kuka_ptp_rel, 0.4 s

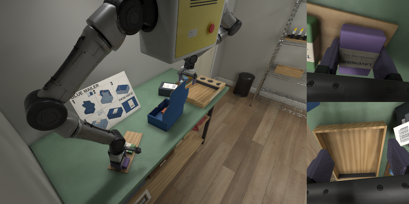R joints 6 71 -73 130 24 -63 -30, 162 -317 199, 0 0 -100, 98 22 0, 94. L joints 6 58 -98 97 -1 -39 -48, 41 355 23, 0 0 -100, -60 80 0, 56. Torso joints 765. Base. Camera -437 538 768, 60 -53 -60, -67 -74 -1

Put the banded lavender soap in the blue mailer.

R: PTP_REL {A1 -0.01, A2 0.09, A3 0.00, A4 0.03, A5 0.02, A6 0.04, A7 -0.01}
L: PTP_REL {A1 1.22, A2 3.61, A3 -0.35, A4 10.63, A5 1.11, A6 -6.87, A7 -2.13}
L: GRIP(52.4)
